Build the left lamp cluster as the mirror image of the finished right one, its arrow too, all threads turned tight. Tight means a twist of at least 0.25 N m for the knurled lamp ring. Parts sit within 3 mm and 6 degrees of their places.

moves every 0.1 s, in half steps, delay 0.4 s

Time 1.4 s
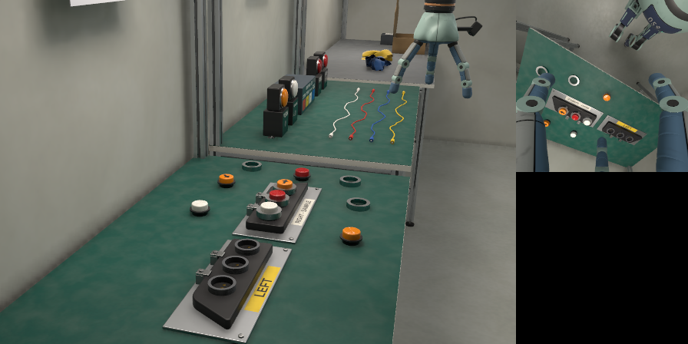C521 R588563545500600500476500403142t500418647i571541647m429541647e656468501

hold
B504498500
B513494500
B526489499
B538484498
B548480498
B554478498
B557476498
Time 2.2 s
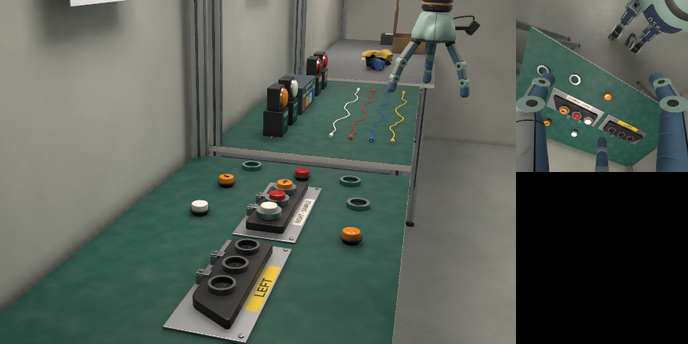C521 R585562548499600501475500403142t500418647i571541647m429541647e652468504

B556477498
B552478498
B544481498
B534485499
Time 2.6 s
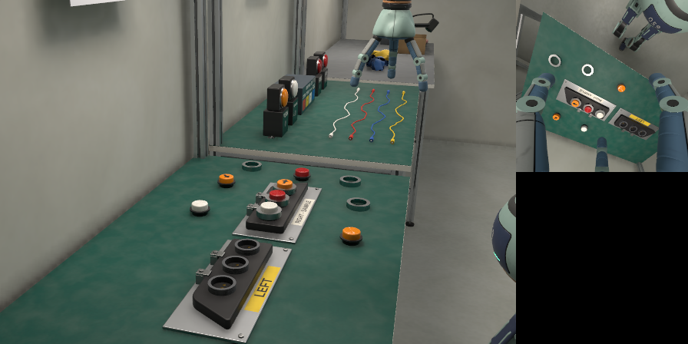C521 R562563566500600500475500403142t500418647i571541647m429541647e633468519

B522491499
B510496500
hold
hold
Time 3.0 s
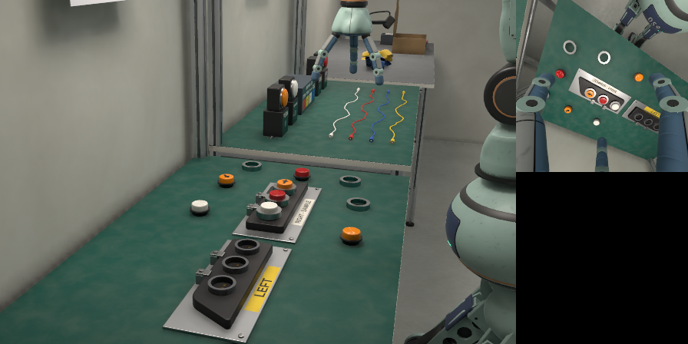C521 R547563578500600500474500403142t500418647i571541647m429541647e616468532

hold
hold
hold
hold
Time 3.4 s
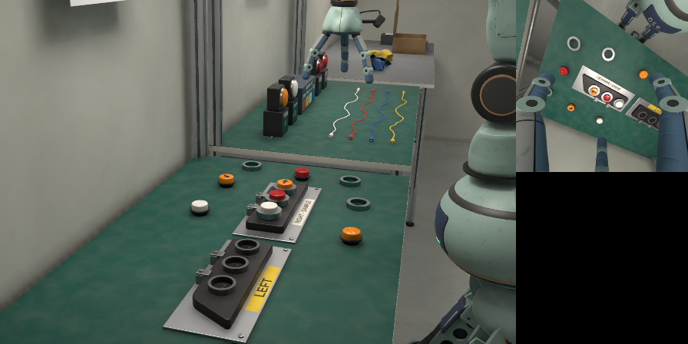C521 R546562578500600500474500403142t500418647i571541647m429541647e613468534

hold
R498512510t500511500i491495500m509495500
R491526520t500512500i490494500m510494500
R485544535500504500500t500511500i490495500m510495500
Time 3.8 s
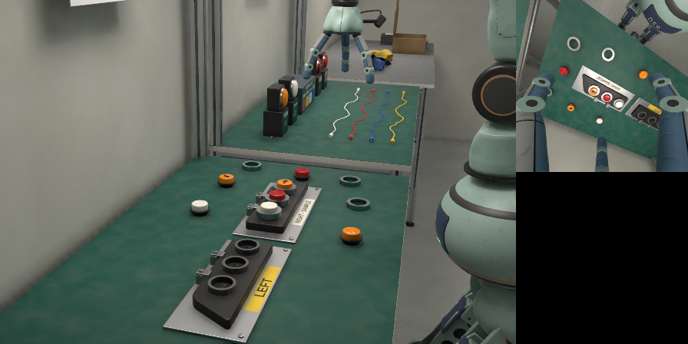C521 R546563579500600500474500403142t500418647i571541647m429541647e614468534

R481560546500508500500t500507499i491495499m509495499
R478576559500514500500t500506500i491495500m509495500
R473588568500520500500t500505500i491494500m509494500
R471592572501524502500t500506500i490494500m510494500
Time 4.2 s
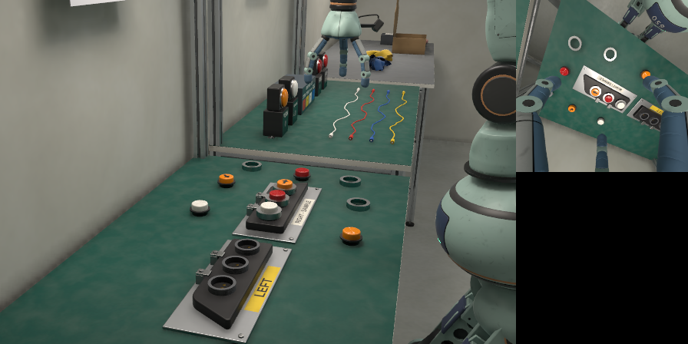C521 R544568583500600500473500404125t500430647i561535647m439535647e609469537

R471596575501528502500t500507500i490494500m510494500
R471596575503528500500t500508500i490494500m510495500
R469596573503526500500t500508500i490494500m510494500
R470596571501526502500t500508500i490494500m510494500
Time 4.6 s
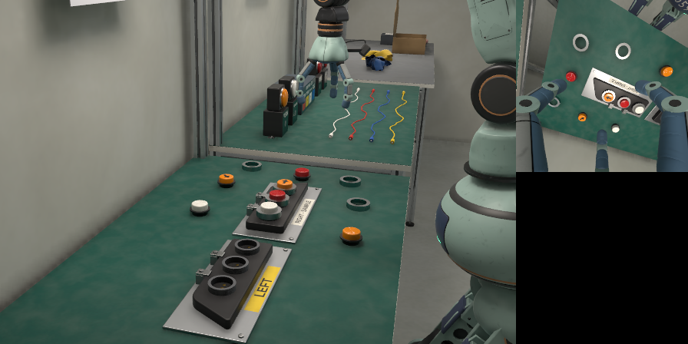C521 R538589599500600499458499409101t500438647i549528647m451528647e593475550

R474596567501528502500t500508500i491495500m509495500
R478586556501526502500t500508500i495498500m505497500
R483576542501524502500t500511500i497498500m503498500
R489558527503520500500t500508500i499499500
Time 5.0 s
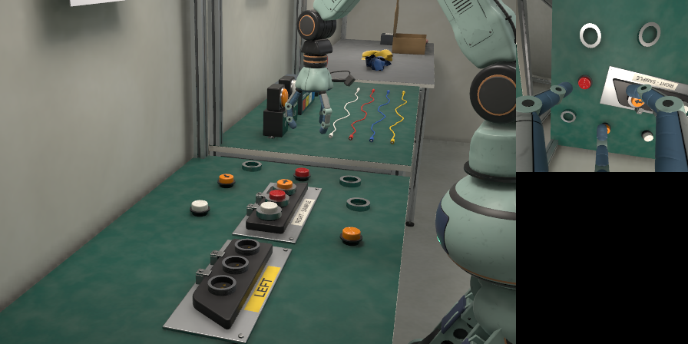C521 R531609614500600499441500419077t500447647i538521647m462522647e579487567

R494540515503512500500t500507499i488493497m512493497
R497520505501506502500t500504500i499500500m501500500
Rt500509498i490494497m510494497
R500500500500500500500t500502500i505503501m495503501
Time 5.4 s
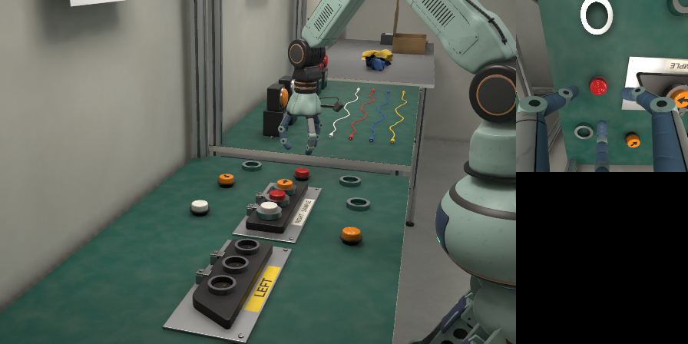C521 R528624623500600500429500430064t500458647i534519647m466519647e571499577

hold
hold
R503512497t500501500i497498500m503498500
R506526498t500510498i485492496m514492496
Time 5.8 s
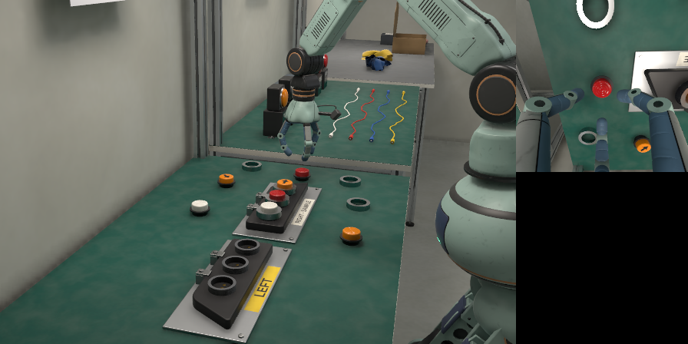C521 R528626623500600500428500431049t500465646i527515645m473515645e570501579

R504540499t500505499i493496498m507496498
R503546500t500516496i482489493m518489493
R501542502t500496501i507504502m493504502
R500532500t500495502
